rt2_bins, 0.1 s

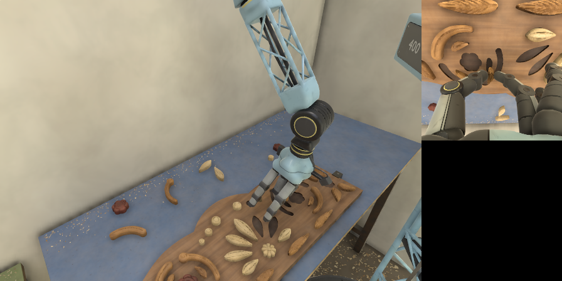R 316 -167 69, 11 -6 -99, 65 76 3, 11, tips 0 -20 176, 30 113 166, 0 14 178, -30 114 166. Base. Camera 404 424 661, 19 -80 -56, -98 -21 -4

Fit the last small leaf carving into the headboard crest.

0 125 129 128 128 128 128 255 128 128 128 128 128 128 128 128 128 128 128 128 128 128 128
